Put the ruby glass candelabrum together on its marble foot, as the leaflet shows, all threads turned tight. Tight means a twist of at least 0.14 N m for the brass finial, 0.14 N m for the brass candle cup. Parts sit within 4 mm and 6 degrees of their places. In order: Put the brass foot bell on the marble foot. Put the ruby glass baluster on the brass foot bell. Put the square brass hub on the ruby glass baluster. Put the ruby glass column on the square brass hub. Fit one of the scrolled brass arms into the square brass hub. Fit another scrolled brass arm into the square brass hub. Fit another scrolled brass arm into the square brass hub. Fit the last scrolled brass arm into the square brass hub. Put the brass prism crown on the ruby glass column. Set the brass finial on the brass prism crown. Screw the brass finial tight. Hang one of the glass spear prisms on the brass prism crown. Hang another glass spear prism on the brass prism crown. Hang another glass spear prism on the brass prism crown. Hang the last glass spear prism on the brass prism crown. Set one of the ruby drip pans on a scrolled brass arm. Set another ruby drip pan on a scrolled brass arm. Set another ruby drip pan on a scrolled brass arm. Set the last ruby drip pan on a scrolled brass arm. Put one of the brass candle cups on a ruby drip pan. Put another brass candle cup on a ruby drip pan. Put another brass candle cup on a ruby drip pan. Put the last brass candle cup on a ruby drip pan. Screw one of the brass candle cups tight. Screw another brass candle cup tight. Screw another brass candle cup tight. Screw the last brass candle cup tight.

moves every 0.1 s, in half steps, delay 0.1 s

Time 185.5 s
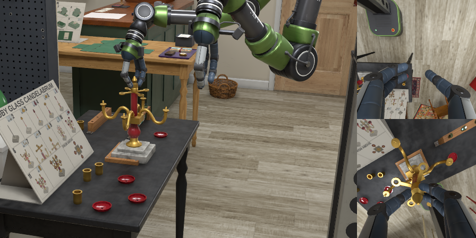C518 R463618702505600503568495573013t500484644i512512645m488516646e560556719 L514576554499600503470503405034t500526646i512475646m488475647e578573605

R502496502503588503500
R502496502501558504500
Ri500489495
R504496499500512502500
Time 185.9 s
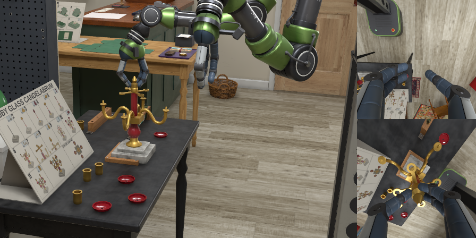C518 R463618702504600502593495536013t500484644i512510644m488517646e564558717 L514576554499600503470503405034t500526646i512475646m488475647e578573605

Ri500492496m500479491
hold
hold
Rt500510496i500496498m500489496
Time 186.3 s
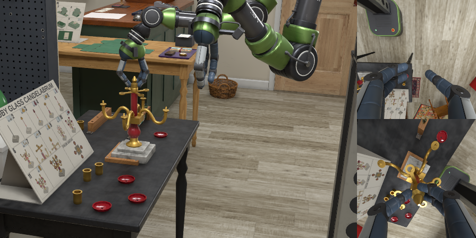C518 R463618703504600502594496534015t500483644i512511645m488519647e564558717 L514576554499600503470503405034t500526646i512475646m488475647e578573605

Rt500499500i500499500m500499500
Rt500498500i500501500m500501500
Rt500497500i500503500m500502500
Rt500497500i500504500m500503500
Rt500493501i500512501m500507500
Rt500492501i500515501
Rt500494501i500516501
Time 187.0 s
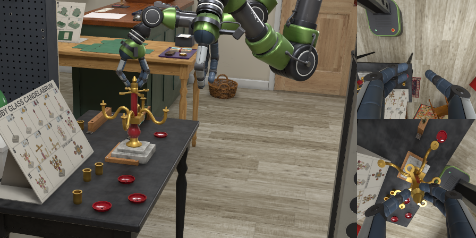C518 R463618702504600502594496533026t500477644i512518645m488523647e564558717 L514576554499600503470503405034t500526646i512475646m488475647e578573605

Ri500508501
Ri500502501
R503488503i500498501
R505470503i500498500
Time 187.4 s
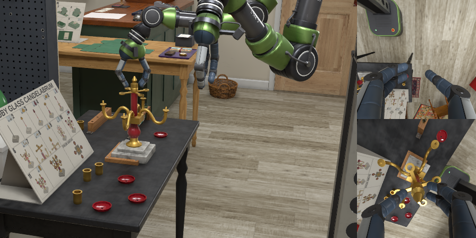C518 R463618702504600502594496533037t500473645i512528647m488527647e564558717 L514576554499600503470503405034t500526646i512475646m488475647e578573604

R505448503
R505436503
R516436517498504502500
R537448541497508507500
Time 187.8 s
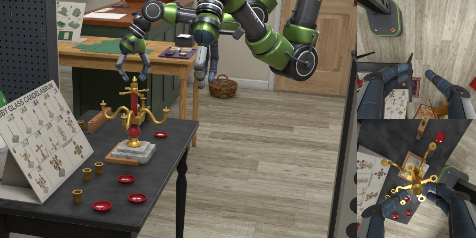C518 R463610702504600502594496533036t500473645i512526647m488527647e564559717 L514576554499600503470503405034t500526646i512475646m488475647e578573605

R563474566496512509500
R585502580495512507500
R598530583497512503500
R603548578500510498500
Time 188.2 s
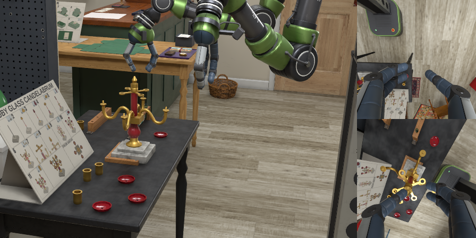C518 R473606712499600499596501528036t500473645i512526646m488527647e578566722 L514576554499600503470503405034t500526646i512475646m488475647e578573605

R603558572499510496500
R604562566501510496500
R604564564501510496500
R606564563501510494500
